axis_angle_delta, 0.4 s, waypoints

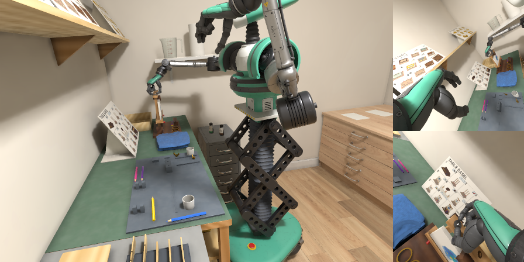R 492 -493 1044, 1 4 -100, 94 34 3, 9, tips 16 30 107, 18 63 109, 6 45 65, -10 42 57, -21 41 52. L 300 303 1326, 30 -40 -87, -51 71 -50, 57, tips 15 -11 124, 23 -83 126, 6 -82 126, -10 -40 66, -21 -39 59. Base. Camera 488 1039 1315, -16 -93 -34, -98 19 -8

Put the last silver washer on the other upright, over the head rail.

right position: 0.0 0.0 0.1; rotation: -0.70 -0.66 0.25 0.7; gripper: 1.2; thumb: 0.0 -0.2 0.0; index: 0.0 0.2 0.0; middle: 0.0 0.0 0.0; ring: 0.0 -0.1 0.0; little: 0.0 0.0 0.0
left position: -0.1 0.0 -0.1; rotation: -0.55 -0.81 0.22 0.3; thumb: 0.0 -0.1 0.0; ring: 0.0 0.0 0.0; little: 0.0 0.0 -0.1
base: 0.0 0.0 0.0
